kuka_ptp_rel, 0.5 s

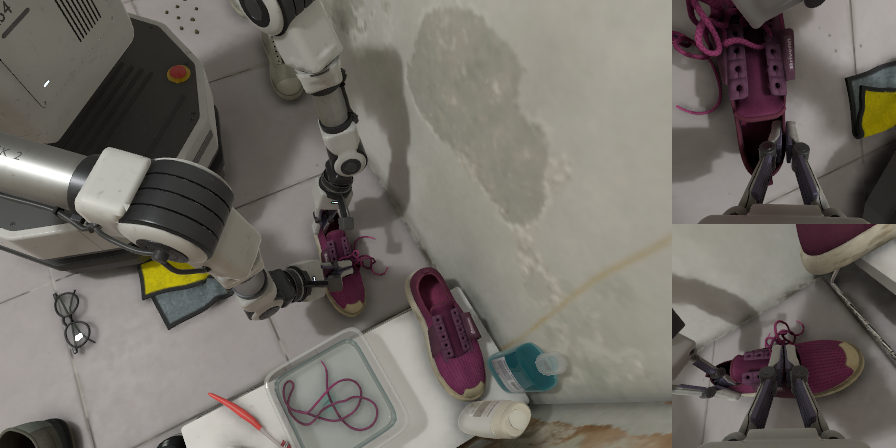R joints 93 -4 88 134 -54 33, 622 -81 97, 55 63 -55, 47 -78 -41, 2. L joints 96 -20 75 52 -30 -88, 538 6 63, -11 -35 -93, -85 -46 27, 4. Torso joints 30. Camera 648 -360 947, -8 40 -91, 95 32 5

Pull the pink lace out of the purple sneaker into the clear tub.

R: PTP_REL {A1 -0.19, A2 -0.10, A3 -1.99, A4 -0.89, A5 1.24, A6 1.63}
R: GRIP(0.0)
L: GRIP(0.4)
